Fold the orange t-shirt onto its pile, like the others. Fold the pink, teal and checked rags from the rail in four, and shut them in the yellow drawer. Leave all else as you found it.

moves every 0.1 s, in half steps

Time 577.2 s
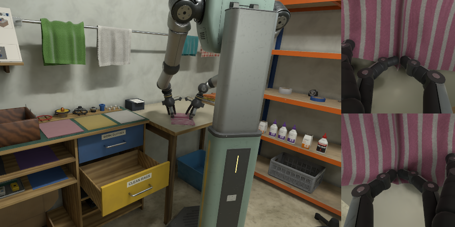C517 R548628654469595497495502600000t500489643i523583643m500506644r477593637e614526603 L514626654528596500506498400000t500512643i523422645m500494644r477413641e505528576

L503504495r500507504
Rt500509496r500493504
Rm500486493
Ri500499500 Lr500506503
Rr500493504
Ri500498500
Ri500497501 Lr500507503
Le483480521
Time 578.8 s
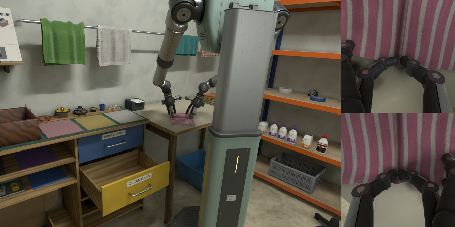C517 R548626654469595498495501600000t500489643i523578645m500506644r477586640e617528602 L514624654529596501505500400000t500512643i523422645m500494644r477419643e496521583

R503452497508502502500t500506498m500490496r500495503 L502454490507504495500t500492497m500511495r500505502
R505448495508502502500t500502500m500496499 L500448492507502497500t500491497m500512495
R505448497508502502500i500501500r500496502 L501446494507500497500t500490496m500513494
R502450498508500502500t500503499m500495498r500496502 L501450496507502497500
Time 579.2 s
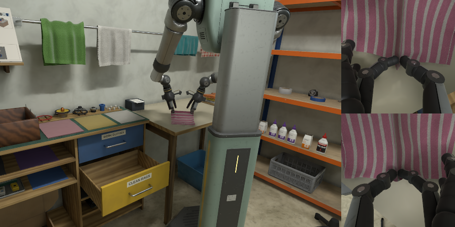C517 R548615653468595504496495600000t500489644i523578645m500506645r477581643e625531599 L514613653531595506504505400000t500511644i523422645m500494644r477423645e491526575

R502450500506500501500t500504499r500498502 L500452498507502497500
R502450498506500501500i500501499r500499501 L501450496506500499500m500512495
R502450498506500501500 L501448494506500499500t500495498i500501500m500506497
R503450497506500501500 L502450492506500499500t500496499i500500499m500504499r500499500
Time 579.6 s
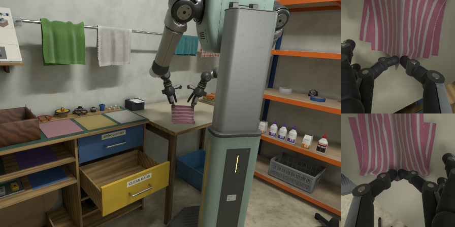C517 R548604653467594508496490599000t500489644i523579644m500507645r477580644e629532597 L514603653531594511504511401000t500512644i523423646m500494644r477423645e490529570

R503450497508500502500m500494498 L501450494506500499500t500495498m500506497
R503452495508498500500i500501500 L502452492506500499500t500493497i500499500m500509496
R503452495508498500500 L500450492508498500500t500496499m500504499e467496491
R506452491508498502500r500501500 L501450486508498500500t500495498m500506498e434484485
